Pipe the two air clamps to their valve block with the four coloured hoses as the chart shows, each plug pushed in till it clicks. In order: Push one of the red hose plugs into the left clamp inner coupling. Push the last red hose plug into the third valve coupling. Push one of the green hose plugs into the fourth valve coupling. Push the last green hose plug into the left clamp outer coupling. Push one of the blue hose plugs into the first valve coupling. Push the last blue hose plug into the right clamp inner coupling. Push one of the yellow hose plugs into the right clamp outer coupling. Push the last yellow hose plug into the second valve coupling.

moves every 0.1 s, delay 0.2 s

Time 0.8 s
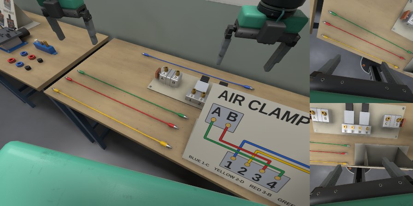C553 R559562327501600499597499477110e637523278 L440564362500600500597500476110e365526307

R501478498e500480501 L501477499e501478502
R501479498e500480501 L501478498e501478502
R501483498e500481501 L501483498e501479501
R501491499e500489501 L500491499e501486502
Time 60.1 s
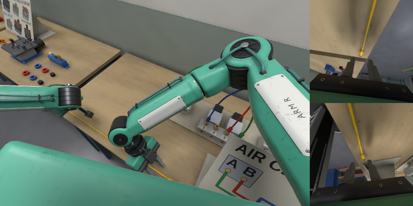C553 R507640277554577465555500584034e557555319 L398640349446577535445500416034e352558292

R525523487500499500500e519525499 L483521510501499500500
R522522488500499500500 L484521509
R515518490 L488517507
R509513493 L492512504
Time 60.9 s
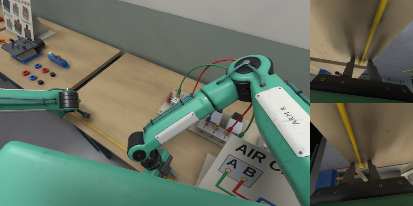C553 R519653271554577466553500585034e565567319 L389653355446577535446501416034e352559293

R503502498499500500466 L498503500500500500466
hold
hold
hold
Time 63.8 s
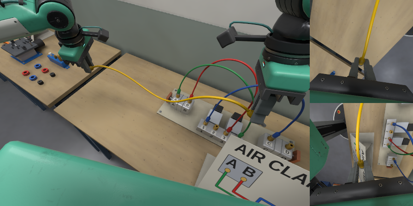C553 R556564289507597476540519589015e639522276 L445586353497598520481519404015e360542305

R548503516507500508500e529525455 L550505482500496490500e521493523
R548505516507500508500e526524454 L549507482500496490500e522492522
R548505515507499508500e521523455 L549507481499496490500
R548505515507499508500 L549508481499496490500
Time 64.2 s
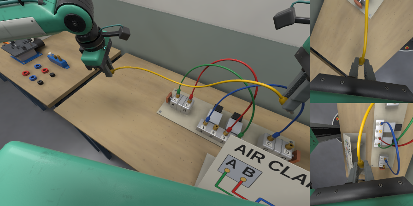C553 R575564296495599484537516591015e652532258 L466586346509598519490520403015e368539315

R548505515507500508500 L549508482499496490500
R548506514507500508500 L548507482499496490500
R548506513507500508500 L548507482500496490500
R547507512506500508500 L548508482500496490500e536502524
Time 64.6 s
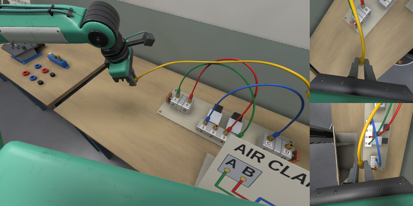C553 R596566303482598494535512593015e660542239 L487590339521596518499519402015e380537326

R544509510506500508500 L548510483499496490500e538504523
R539515505506500508500 L547512485499497491500e540507522
R532523500507500509500 L546516487500497491500e542511520
R525530494507500510500 L546519489500497492500
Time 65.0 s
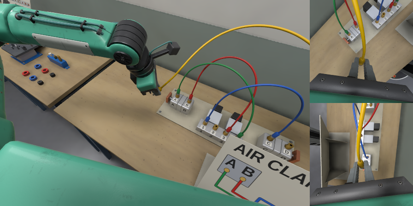C553 R616571308470595502533508594015e662548225 L507594331533593519508517402015e395538336

R519536489506500511500 L545521490500497492500
R516539486506500511500 L545522491500497492500
R515540486506500511500 L545523492500497492500
R515540486506500511500 L545523493500497493500e544526509
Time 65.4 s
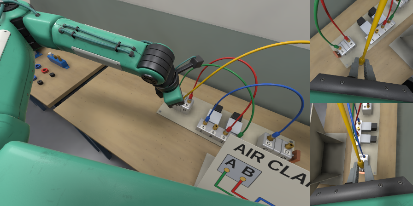C553 R626585305455589510532505595015e662553210 L528602327542589520514515402015e413544345

R516540486505500511500e497503487 L544524492500497493500e543525506
R515539487505500511500e497499485 L544523492500496492500e540527503
R512538489505500510500 L543522493500496491500e538531500
R507534493505500509500 L538521495499496490500e531533497
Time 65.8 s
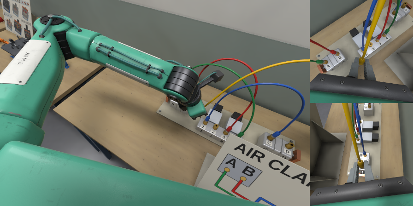C553 R633602299441579517531503595015e660555197 L547612323550584521520513403015e432554349

R500529497504500508500 L532519497499495489500
R493522501503499507500 L525516500500494487500
R487515504503499505500 L518513502500494485500
R485509504502500503500 L512509502499494486500
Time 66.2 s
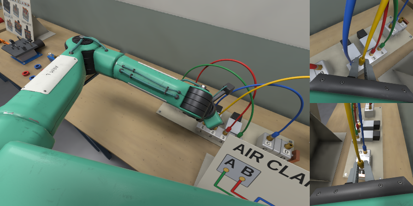C553 R636617297430569522531501595015e659555195 L563622321560577524529507404015e445568348

R488505503501500502500 L507506502500495489500
R493503501 L504503501500497493500
hold
hold
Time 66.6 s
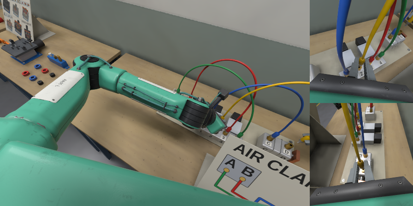C553 R631621299427565522530500595015e660555198 L569625322571565528537500407015e445583345

hold
R498498499
hold
hold
R497498499 L497500500
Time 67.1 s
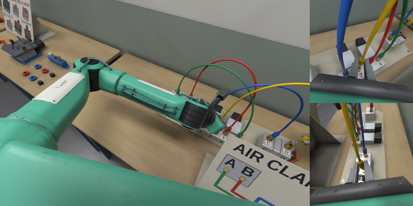C553 R631622299427565522530500596015e660556198 L570626322571564528537500407015e445585344

R496498499
hold
hold
R499500499 L498500499
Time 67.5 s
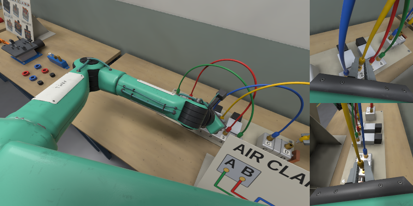C553 R630621299427565522530500596015e660556198 L569626322571564528537500407015e444585344

R499506500 L498505499
R498512500 L498510498
R498513500 L499511499e501506498
R498510499501500500500 L499510499e502503499
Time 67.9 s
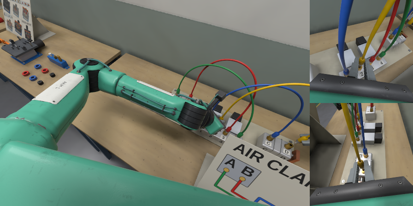C553 R630623299427565522530501596015e660556199 L569628322571564528537500407015e444585344

R499508499 L499509499
R499508499 L499509499
R499509499 L498509499
R498510499 L498510500
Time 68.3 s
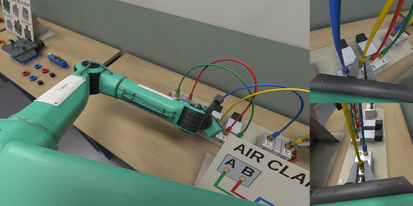C553 R630628299427564523529500596015e660556200 L569632322571564528537500407015e444588343

R498512500 L499512500
R498511500 L499512500
R498513500 L499513500
R498513500 L499515500
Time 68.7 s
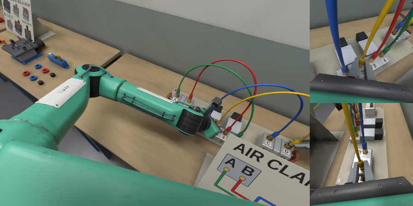C553 R631631300427564523530499595015e661557202 L569635323572563529537500407015e444591343

R498511500
R497510500
R497507500 L499507500
R497503500 L499504500
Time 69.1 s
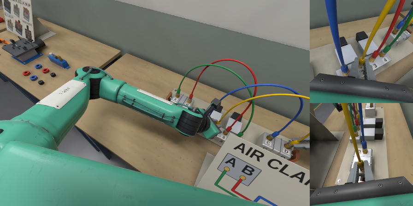C553 R631632300426563523530499595015e662557204 L570636323573562529537500407015e444592343

R497500500 L499500500
R497498500 L499498500
R497497500 L499497500
hold
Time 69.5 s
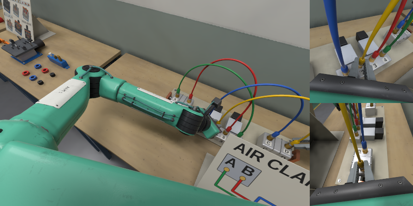C553 R630631299426564522529500596015e661557202 L569635322571564528537499407015e443591342

L498497499501500500500
hold
hold
hold
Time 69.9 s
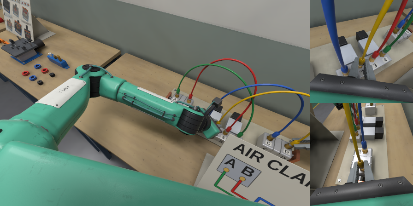C553 R630631299427564522530500596015e660557202 L569635322571565528537500407015e443591342

R498497499501500500510 L498497500500500500510
hold
R498498499500500500500
R501498499 L495499497
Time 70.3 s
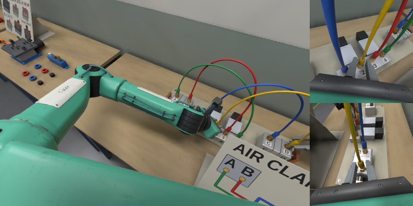C553 R630631299427564523530500596025e660557201 L569635322571565528537500407025e443590342

R506495498 L491497495e494496502
R513489495 L481493492
R520484492500500500505 L472488488501500499512
R526479490 L465484485
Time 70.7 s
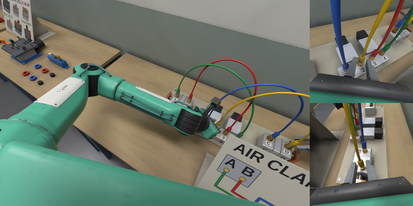C553 R632630298427564522529500596025e660557201 L566634321571565528537500407025e442590343

R528475489500500500530 L461482484500500500524e472491501
R529473490 L461480483e471487502
R530471490500500500509 L461478483e471488500
R525474491 L467481486e475490499
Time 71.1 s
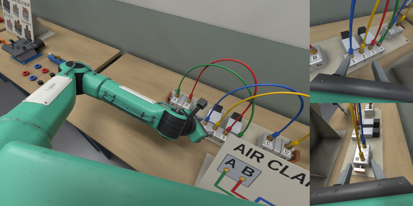C553 R644621295427564523530500595055e660555197 L551627315571564529537500407060e431587343

R516481494 L476486490e483492499
R508489496 L486492494e490494500
R503495498
L499499499
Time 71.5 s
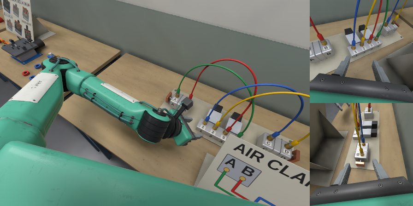C553 R653612292427564523530500595060e659554195 L539620310571564529537500407060e421583343

hold
hold
hold
hold
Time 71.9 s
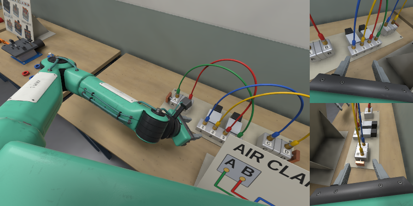C553 R654611292427564522530500595060e659554195 L539620310571564528537500407060e420583343

hold
hold
hold
hold
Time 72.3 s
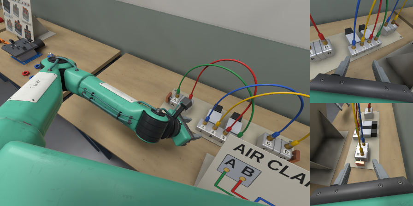C553 R654611292427564522530500595060e659554195 L539620310571564528537500407060e420583343

hold
hold
hold
hold
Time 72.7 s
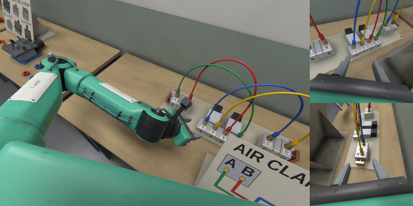C553 R654611292427564522530500595060e659554195 L539620310571564528537500407060e420583343

done
